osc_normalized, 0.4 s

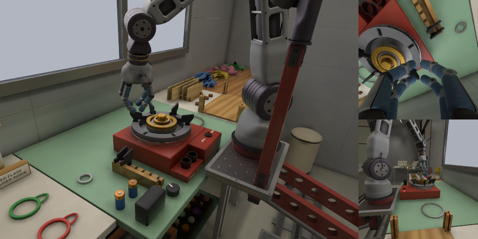R 651 248 192, 15 -9 -98, 54 84 0, 8, tips 18 -12 147, 18 12 146, -18 12 146, -18 -12 147. Base. Camera 182 788 486, 44 -79 -43, -85 -52 6

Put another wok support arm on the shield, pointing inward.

[-0.135, 0.149, -0.222, 0.004, -0.002, -0.735, 0.87, 0.000, 0.000, 0.000, 0.000, 0.000, 0.000, 0.000, 0.000, 0.000, 0.000, 0.000, 0.000, 0.000, 0.000, 0.000]
